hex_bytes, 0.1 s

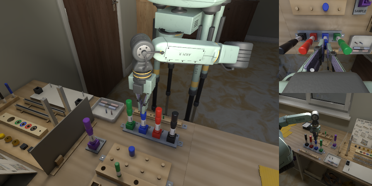R 3 449 480, 0 100 0, -92 0 38, 5. Base. Camera 1355, -1 62 79, 100 2 0

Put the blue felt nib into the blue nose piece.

7F88037F3800800800FFC800800800
